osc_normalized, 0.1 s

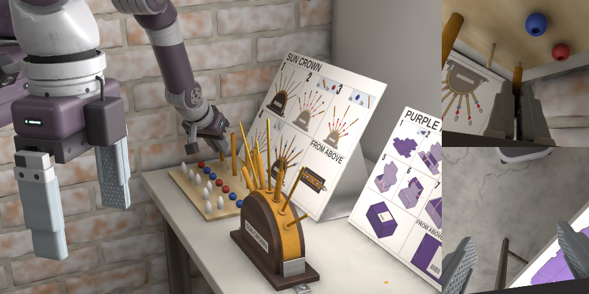R 333 -104 1074, 0 0 -100, 0 100 0, 94. L 94 769 819, 8 64 -77, -99 13 0, 10. Base. Camera 653 -516 1317, -37 86 -34, 92 38 -5

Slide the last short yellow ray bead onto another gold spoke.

[0.000, 0.000, 0.000, 0.000, 0.000, 0.000, -1.00, 0.001, -0.001, 0.074, 0.000, 0.000, 0.000, 0.84, 0.000, 0.000, 0.000]
